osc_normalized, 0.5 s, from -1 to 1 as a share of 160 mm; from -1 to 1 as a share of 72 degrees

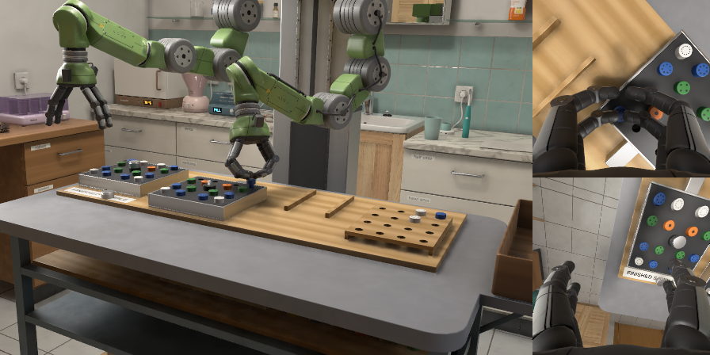R 581 -365 171, 0 0 -100, -26 97 0, 126, tips 18 -74 147, 18 74 147, -18 74 147, -18 -74 147. L 503 105 69, 27 27 -93, 72 -70 1, 7, tips 18 12 131, 18 -10 131, -18 -10 130, -18 10 130. Base. Camera 1613 719 390, -86 -45 -24, -47 88 3

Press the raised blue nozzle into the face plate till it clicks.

[-0.004, -0.003, 0.001, 0.000, 0.000, 0.000, -1.00, 0.000, 0.000, 0.000, 0.000, 0.000, 0.000, 0.000, 0.000, 0.000, 0.000, 0.000, 0.000, -0.005, 0.016, -0.107, 0.000, 0.000, 0.000, 1.00, 0.000, -0.036, -0.026, 0.000, 0.064, -0.037, 0.000, 0.059, -0.033, 0.000, -0.058, -0.032, 0.000, 0.000, 0.000]
